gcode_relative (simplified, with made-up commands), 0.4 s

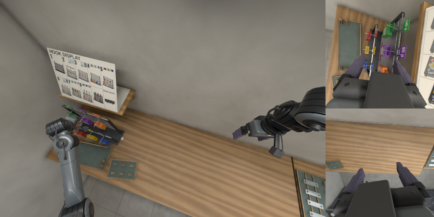R 391 -348 546, 0 0 -100, 0 -100 0, 94. L 447 550 368, 35 37 -86, 93 -27 26, 83. Head 4 62. Camera 224 4 1066, 47 3 -88, 7 -100 0

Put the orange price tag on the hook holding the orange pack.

T1 G91 G1 X-0.1 Y0.0 Z0.0
T2 G91 G1 X-72.5 Y45.6 Z-8.0 A-9.1 B16.6 C-1.3 S94.0
